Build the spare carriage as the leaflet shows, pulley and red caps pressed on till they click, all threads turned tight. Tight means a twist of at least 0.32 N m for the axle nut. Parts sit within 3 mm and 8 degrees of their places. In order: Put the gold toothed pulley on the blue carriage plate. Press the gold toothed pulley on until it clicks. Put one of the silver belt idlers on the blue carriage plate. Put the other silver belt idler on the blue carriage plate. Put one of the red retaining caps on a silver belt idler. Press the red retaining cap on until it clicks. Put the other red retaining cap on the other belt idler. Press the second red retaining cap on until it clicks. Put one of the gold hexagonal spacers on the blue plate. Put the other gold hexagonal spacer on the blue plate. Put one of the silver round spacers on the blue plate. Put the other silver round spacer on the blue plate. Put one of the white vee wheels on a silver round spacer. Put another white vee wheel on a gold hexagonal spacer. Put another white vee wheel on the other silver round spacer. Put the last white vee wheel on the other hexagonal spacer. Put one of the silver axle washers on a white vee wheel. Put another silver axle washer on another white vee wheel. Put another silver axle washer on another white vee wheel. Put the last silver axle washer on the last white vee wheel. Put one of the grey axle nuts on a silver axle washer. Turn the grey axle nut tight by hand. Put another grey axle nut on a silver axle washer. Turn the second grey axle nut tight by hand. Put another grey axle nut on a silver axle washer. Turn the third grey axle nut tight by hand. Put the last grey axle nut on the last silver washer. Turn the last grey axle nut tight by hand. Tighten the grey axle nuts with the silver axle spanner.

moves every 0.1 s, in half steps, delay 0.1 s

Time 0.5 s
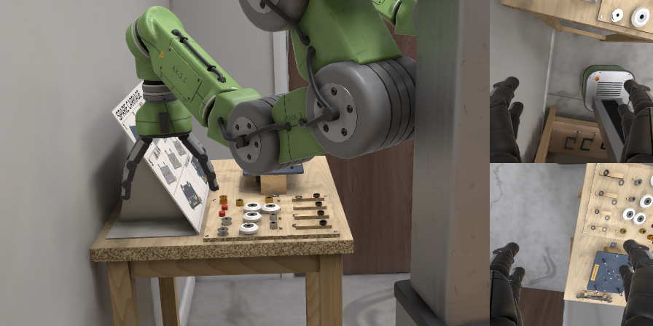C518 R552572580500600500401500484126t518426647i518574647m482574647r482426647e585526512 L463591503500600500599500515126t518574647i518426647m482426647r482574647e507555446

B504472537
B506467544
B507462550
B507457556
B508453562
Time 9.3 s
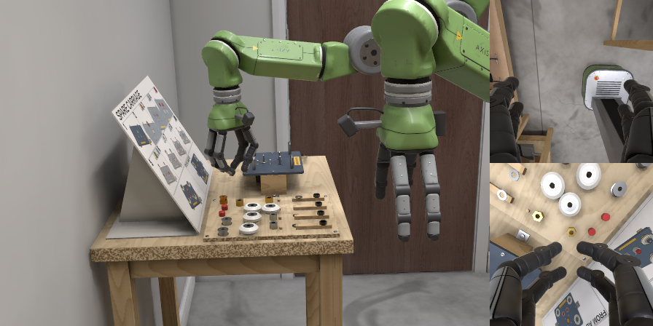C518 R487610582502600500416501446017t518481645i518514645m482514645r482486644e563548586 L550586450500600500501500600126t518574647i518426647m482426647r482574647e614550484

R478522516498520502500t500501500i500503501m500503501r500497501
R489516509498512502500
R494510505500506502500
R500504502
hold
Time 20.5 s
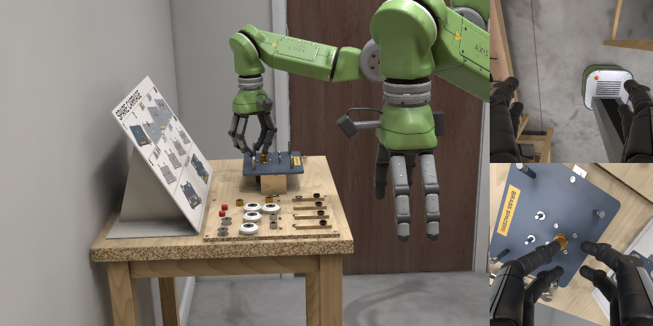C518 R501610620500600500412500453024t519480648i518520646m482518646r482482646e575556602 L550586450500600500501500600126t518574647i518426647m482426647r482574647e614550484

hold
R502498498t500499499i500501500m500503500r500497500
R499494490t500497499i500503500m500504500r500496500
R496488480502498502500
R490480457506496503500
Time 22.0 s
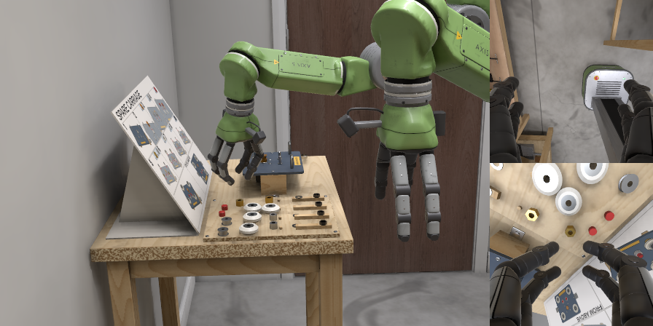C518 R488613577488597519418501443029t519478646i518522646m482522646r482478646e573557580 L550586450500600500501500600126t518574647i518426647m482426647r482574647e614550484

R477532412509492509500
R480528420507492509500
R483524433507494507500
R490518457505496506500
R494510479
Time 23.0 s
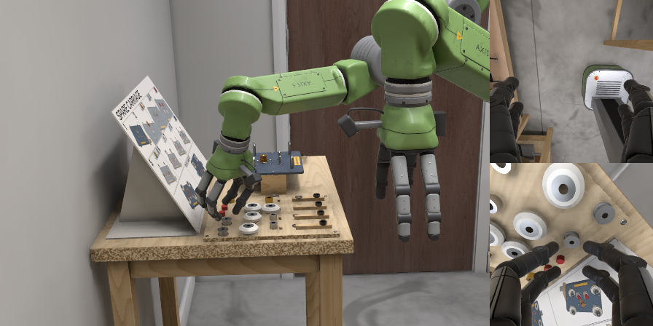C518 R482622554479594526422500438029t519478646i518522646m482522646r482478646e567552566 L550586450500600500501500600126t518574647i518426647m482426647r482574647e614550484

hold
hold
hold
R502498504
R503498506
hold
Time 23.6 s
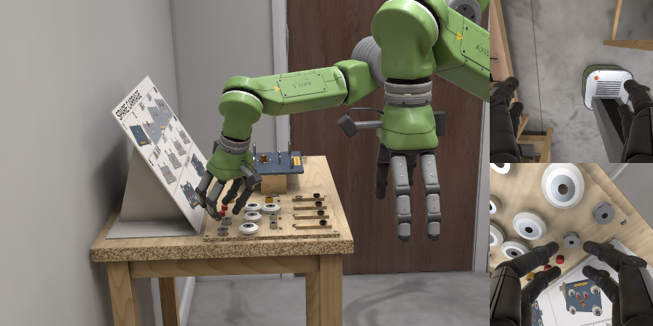C518 R482622554479594527422500438029t519478646i518522646m482522646r482478646e567552565 L550586450500600500501500600126t518574647i518426647m482426647r482574647e614550484

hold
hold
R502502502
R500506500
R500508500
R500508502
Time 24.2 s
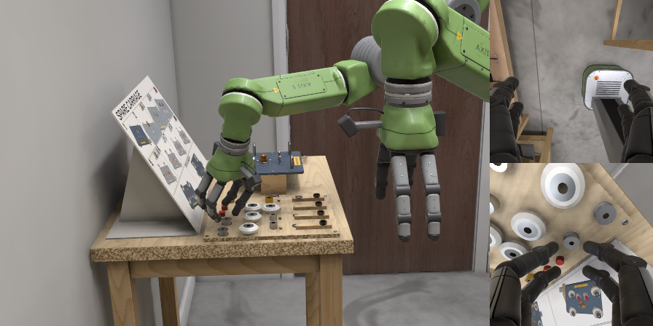C518 R482623554479594527422500438029t519478646i518522646m482522646r482478646e567552566 L550586450500600500501500600126t518574647i518426647m482426647r482574647e614550484

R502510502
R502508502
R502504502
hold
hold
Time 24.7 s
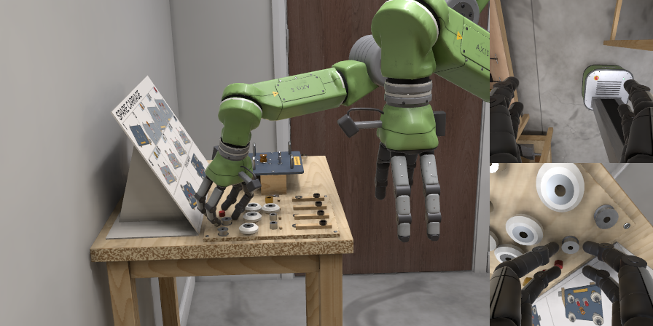C518 R482625554479594527422500438029t519478646i518522646m482522646r482478646e566552565 L550586450500600500501500600126t518574647i518426647m482426647r482574647e614550484

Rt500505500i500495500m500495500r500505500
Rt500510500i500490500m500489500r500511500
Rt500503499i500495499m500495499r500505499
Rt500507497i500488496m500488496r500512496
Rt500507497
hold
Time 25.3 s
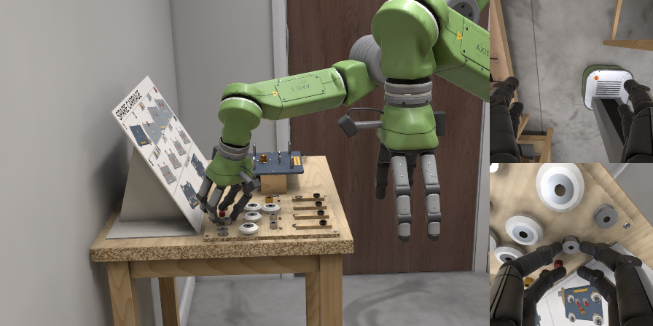C518 R482625554479594527422500438019t519482646i518517646m482514645r482486645e566551565 L550586450500600500501500600126t518574647i518426647m482426647r482574647e614550484

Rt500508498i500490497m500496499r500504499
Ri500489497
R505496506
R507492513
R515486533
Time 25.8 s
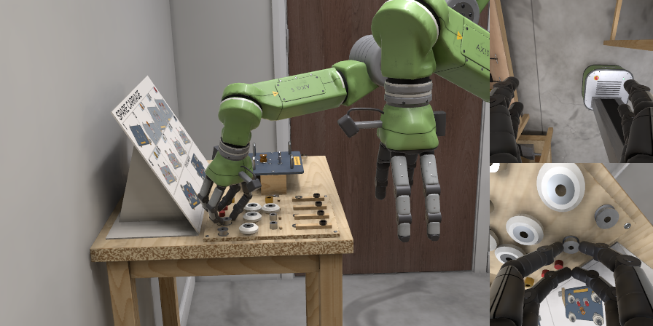C518 R482625554479594527422500438017t519484646i518517646m482507643r482493643e566552565 L550586450500600500501500600126t518574647i518426647m482426647r482574647e614550484

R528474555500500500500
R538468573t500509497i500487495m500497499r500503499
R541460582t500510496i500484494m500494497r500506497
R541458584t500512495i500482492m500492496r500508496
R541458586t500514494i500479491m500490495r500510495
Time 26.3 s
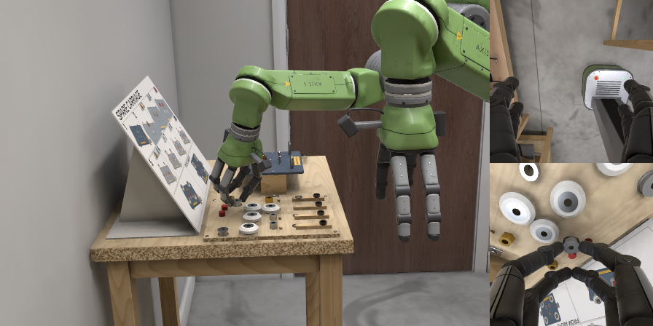C518 R488619569478594526422499438017t519484646i518516646m482507643r482494643e576561574 L550586450500600500501500600126t518574647i518426647m482426647r482574647e614550484

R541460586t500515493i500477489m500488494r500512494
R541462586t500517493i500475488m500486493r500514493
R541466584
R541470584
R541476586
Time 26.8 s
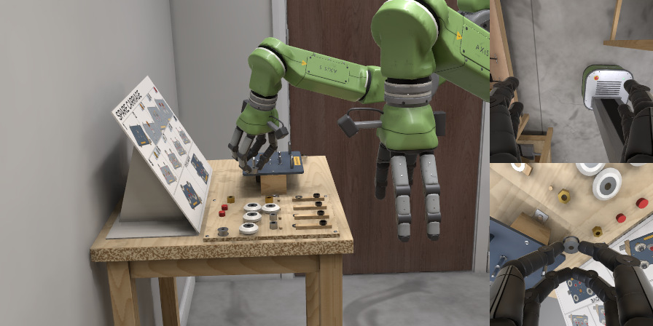C518 R498608591478594526422499438015t519485646i518516646m482505642r482495642e587566584 L550586450500600500501500600126t518574647i518426647m482426647r482574647e614550484

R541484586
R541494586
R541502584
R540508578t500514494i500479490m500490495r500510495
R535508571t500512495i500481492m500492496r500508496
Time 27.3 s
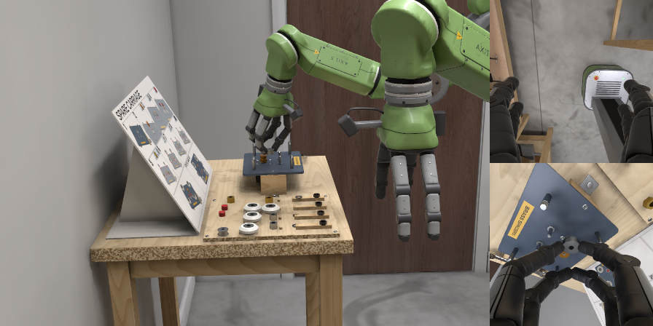C518 R508606614478594526422499438015t519485646i518516646m482505642r482495642e596569592 L550586450500600500501500600126t518574647i518426647m482426647r482574647e614550484

R528506555t499506498i500489496m500499500r500501500
R517504530
R507500513m500499500r500501500
Rt500508497
hold
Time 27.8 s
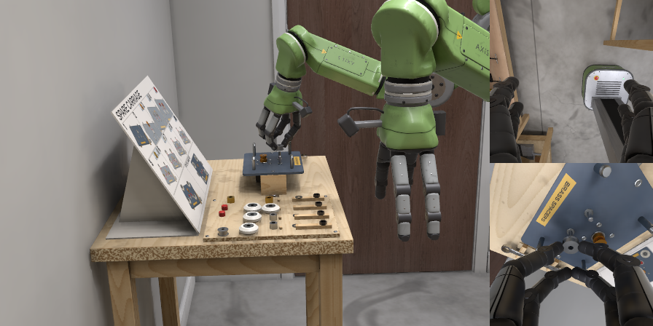C518 R514607626479594526422500438017t518484646i518516646m482507643r482493643e600570595 L550586450500600500501500600126t518574647i518426647m482426647r482574647e614550484

hold
hold
hold
R502500498
hold
hold
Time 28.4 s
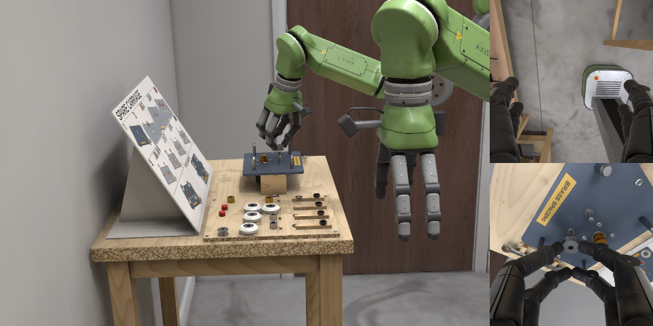C518 R514607625479594527422500438017t518484646i518516646m482507643r482493643e600570595 L550586450500600500501500600126t518574647i518426647m482426647r482574647e614550484

Re498488500
hold
hold
R502500500
R502502502
R502506502
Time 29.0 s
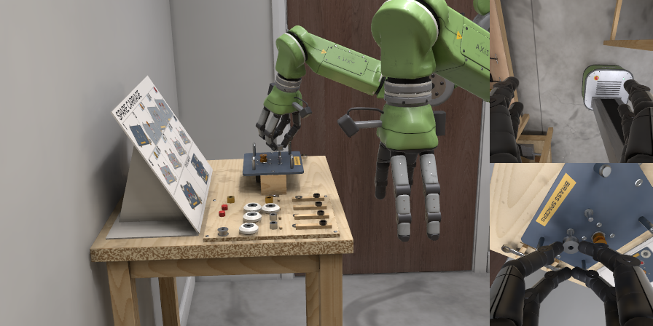C518 R514607625479594527421500438017t518484646i518516646m482507643r482493643e600570595 L550586450500600500501500600126t518574647i518426647m482426647r482574647e614550484

R502510500
R502510500
R502510500
R502510500
R502510500
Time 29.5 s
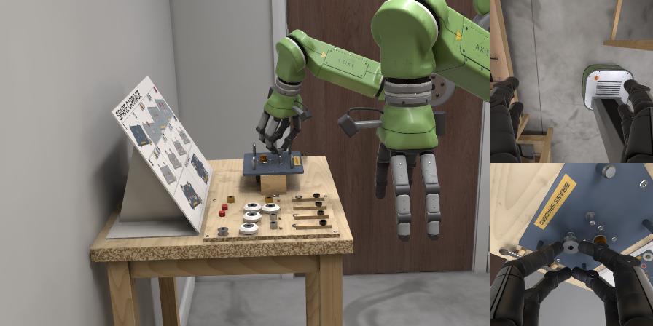C518 R514610625479594527422500438017t518484646i518516646m482507643r482493643e600570595 L550586450500600500501500600126t518574647i518426647m482426647r482574647e614550484

R502510500
R502510500
R502508500
R502504500
hold
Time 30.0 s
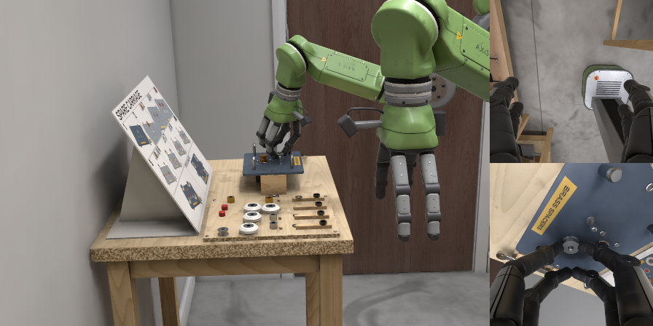C518 R514613625479594527422500438017t518484646i518516646m482507643r482493643e601571595 L550586450500600500501500600126t518574647i518426647m482426647r482574647e614550484

hold
R502498502500502500500t500504498i500494498m500499499r500501499
Rt500501500i500499500m500499500r500501500
R502500500500502500500t500499500i500501500m500501500r500499500
Rt500498500i500501500m500502500r500498500
Rt500498500i500502500m500503500r500497500
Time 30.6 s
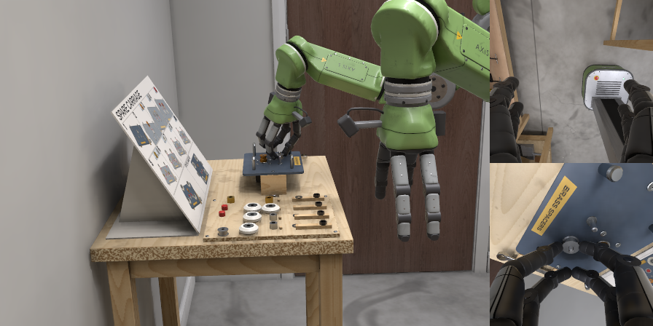C518 R514613626479594527421500439019t518483647i518517646m482507643r482493643e601571595 L550586450500600500501500600126t518574647i518426647m482426647r482574647e614550484

R502496500t500497500i500503500m500503500r500497500
R500488500t500496500i500505500m500509502r500491502
R499480494500498500500t500497500i500503500m500510502r500490502
R491470475500492500500i500502500m500510502r500490502
R481462454500486500500m500507502r500493502
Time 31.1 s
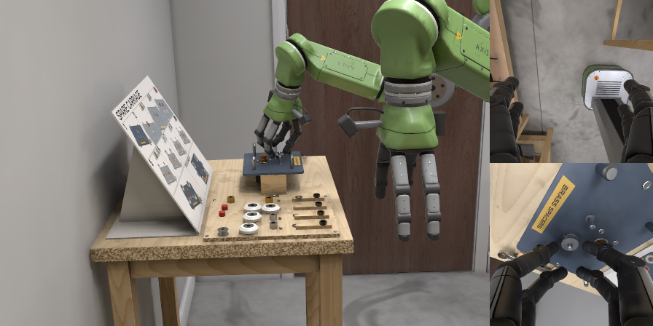C518 R514611625479594527421500439028t518478647i518522646m482515645r482485645e600571595 L550586450500600500501500600126t518574647i518426647m482426647r482574647e614550484

R471464431500480500500
R465474415500476500500
R460486408500472500500
R460498404498470500500
R462506405498472500500
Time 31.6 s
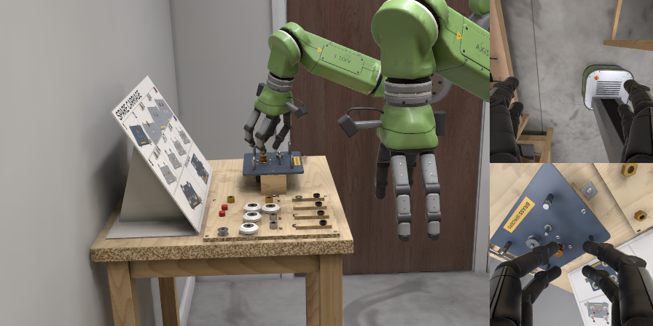C518 R506604606475594523434501425029t518478647i518522647m482522647r482478647e595568590 L550586450500600500501500600126t518574647i518426647m482426647r482574647e614550484

R462512405498472500500
R462518405498472502500
R462524405500472502500
R462528405500470502500
R462530405498470500500
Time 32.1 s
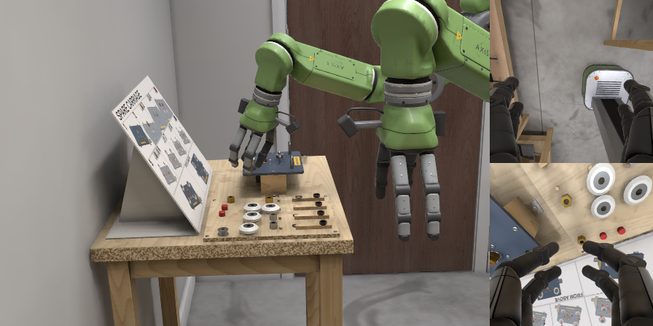C518 R495608581470594516455501411029t518478647i518522647m482522647r482478647e588566583 L550586450500600500501500600126t518574647i518426647m482426647r482574647e614550484

R462532407498472500500
R460532408498472502500
R462530405498470502500
R464528407496472502500
R467524415496474502500
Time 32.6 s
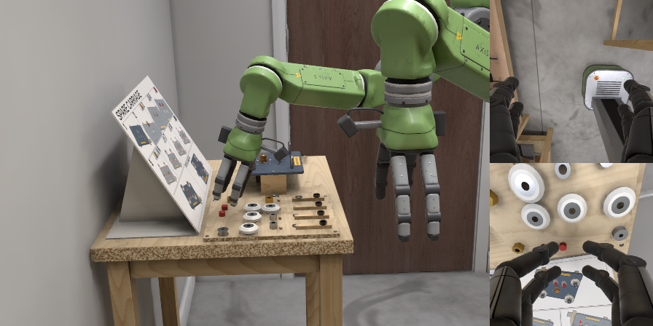C518 R485617555467594508480501402029t518478647i518522647m482522647r482478647e579562574 L550586450500600500501500600126t518574647i518426647m482426647r482574647e614550484

R472522428498478502500
R481514454498484502500
R492508479
R500504496
hold
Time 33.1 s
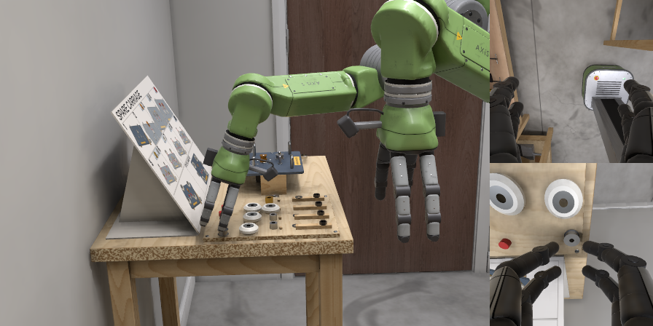C518 R479622538466594502496500400029t518478647i518522647m482522647r482478647e572556567 L550586450500600500501500600126t518574647i518426647m482426647r482574647e614550484

hold
R500498502
hold
hold
hold
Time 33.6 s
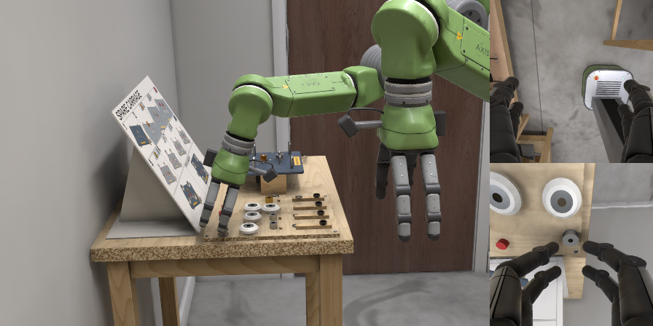C518 R479622538466594501496500400029t518478647i518522647m482522647r482478647e572556567 L550586450500600500501500600126t518574647i518426647m482426647r482574647e614550484

hold
hold
R502498504
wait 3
R504500502500498500500
R504506502
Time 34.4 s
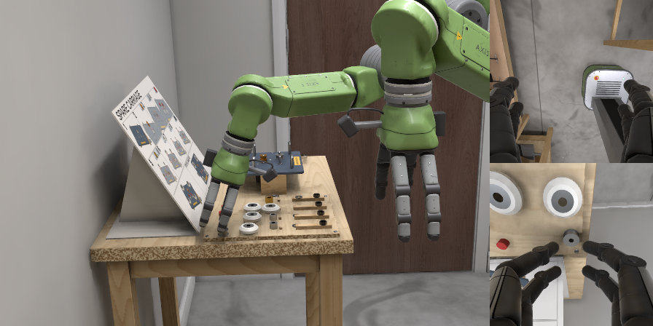C518 R479622538466594501496500400029t518478647i518522647m482522647r482478647e572557567 L550586450500600500501500600126t518574647i518426647m482426647r482574647e614550484

R504508502
R502510502
R502510500
R502508502
R502504502
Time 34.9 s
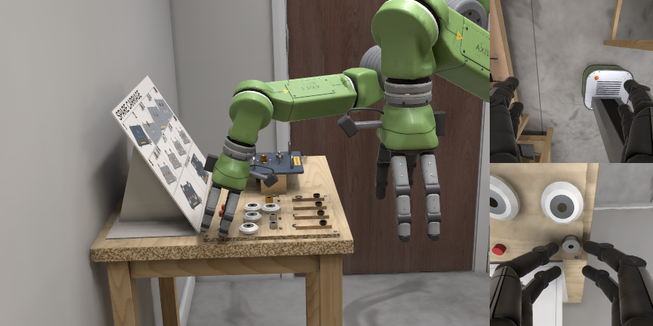C518 R479625538466594501497500400029t518478647i518522647m482522647r482478647e572557567 L550586450500600500501500600126t518574647i518426647m482426647r482574647e614550484

hold
hold
Rt500506500i500495500m500494500r500506500
Rt500511500i500489500m500490500r500510500
Rt500505499i500493498m500493498r500507498
Rt500510496i500484494m500484494r500516494
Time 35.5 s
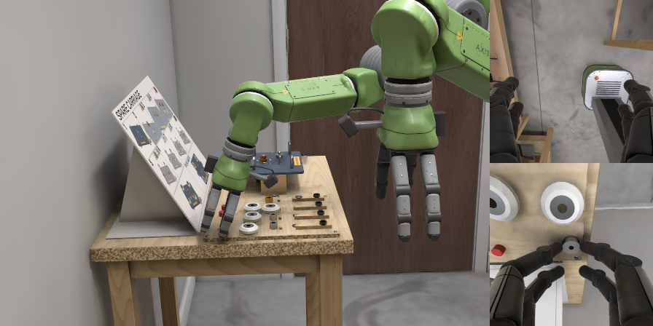C518 R479625538466594501497500400020t518482647i518518647m482518647r482482647e572557567 L550586450500600500501500600126t518574647i518426647m482426647r482574647e614550484

Rt500516492i500476488m500478489r500522489
Rt500515493i500479490m500483492r500517492
Rt500515494i500477490m500488494r500512494
Rt500515493i500476489m500487493r500513493
R505496508500498500500
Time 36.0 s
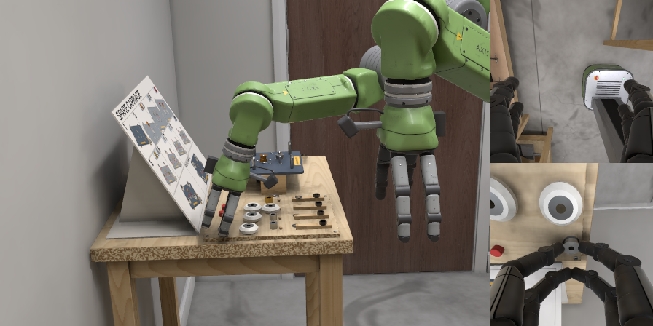C518 R479625538466594501497500400015t518485646i518516646m482506642r482494642e572557567 L550586450500600500501500600126t518574647i518426647m482426647r482574647e614550484

R508492515500496500500t500513494i500480491m500490495r500510495
R515486533500490500500t501507497i500488495m500498499r500502499
R528480553500482500500t501506498i500490497m500500501r500500501
R538474573500474500500t500507498i500489497m500499500r500501500
R541468582500472500500t500510496i500487495m500495498r500505498
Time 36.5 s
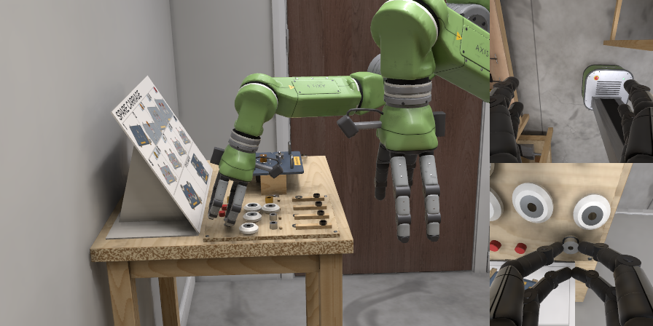C518 R482623544466594499504500400016t519484646i518516646m482507643r482493643e576561571 L550586450500600500501500600126t518574647i518426647m482426647r482574647e614550484

R543464586500470500500t500512495i500484493m500492496r500508496
R541464586500470500500t500514494i500481492m500490495r500510495
R541464586500470498500t500515494i500479491m500488494r500512494
R541466586500470498500t500517493i500477490m500486493r500514493
R543468588502470500500r500513493
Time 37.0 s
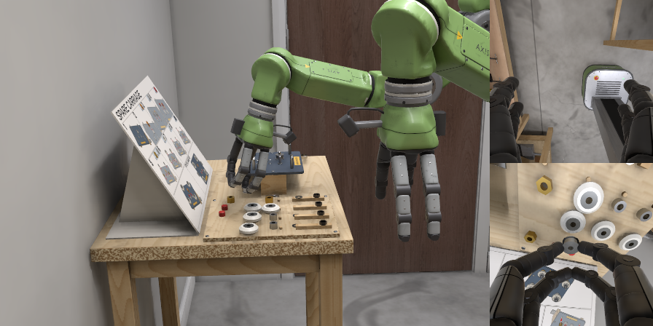C518 R492614566467594489531500405015t518484646i518515646m482506643r482494643e588568584 L550586450500600500501500600126t518574647i518426647m482426647r482574647e614550484

R543470586502470500500t500518492i500475488m500485492r500515492
R543474586500470498500i500475489
R543480586500470498500
R543488588500470498500
R543494588500470500500
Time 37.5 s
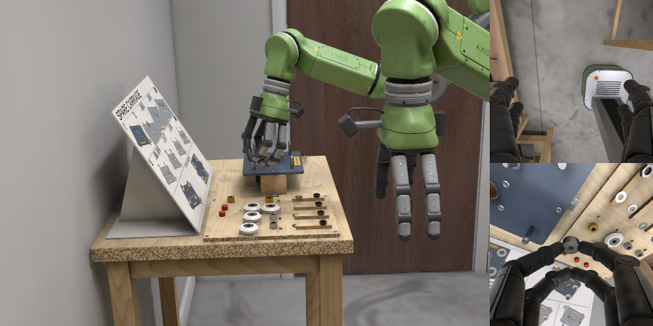C518 R503607589471594481555500417015t518485646i518515646m482505642r482495642e595568593 L550586450500600500501500600126t518574647i518426647m482426647r482574647e614550484

R543500582502472500500
R538500573502474498500
R530500555500480498500
R518500534500488500500
R509502513t500515494i500479491m500489495r500511495
